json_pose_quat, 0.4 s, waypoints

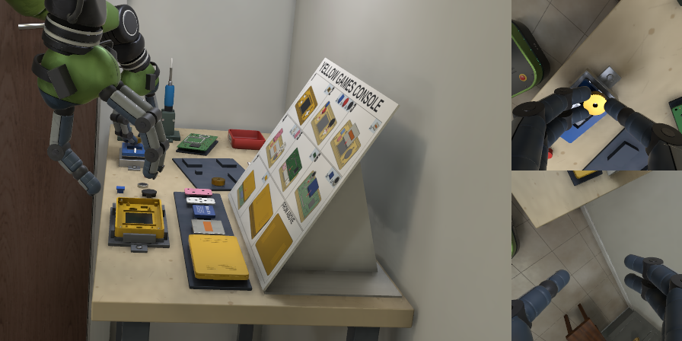R 455 -121 189, 44 10 -89, 90 -3 44, 59, tips 0 -38 145, 12 38 147, -12 38 147. L 214 625 46, 0 0 -100, 50 86 0, 14, tips 0 16 144, 12 -15 145, -12 -15 146. Base. Camera 761 -966 443, -17 95 -26, 97 20 9
{"right": {"position": [0.455, -0.121, 0.189], "rotation": [0.123, 0.691, 0.685, 0.195], "gripper": 0.059, "thumb": [0.000, -0.038, 0.145], "index": [0.012, 0.038, 0.147], "middle": [-0.012, 0.038, 0.147]}, "left": {"position": [0.214, 0.625, 0.046], "rotation": [0.000, 0.260, 0.966, -0.001], "gripper": 0.014, "thumb": [0.000, 0.016, 0.144], "index": [0.012, -0.015, 0.145], "middle": [-0.012, -0.015, 0.146]}, "base": [0.000, 0.000, 0.000]}

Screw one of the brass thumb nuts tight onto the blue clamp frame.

{"right": {"thumb": [0.000, -0.039, 0.145], "index": [0.012, 0.039, 0.146], "middle": [-0.012, 0.039, 0.146]}, "left": {"rotation": [-0.001, 0.452, 0.892, -0.002], "gripper": 0.000, "thumb": [0.000, 0.003, 0.138], "index": [0.012, -0.004, 0.141], "middle": [-0.012, -0.003, 0.141]}}
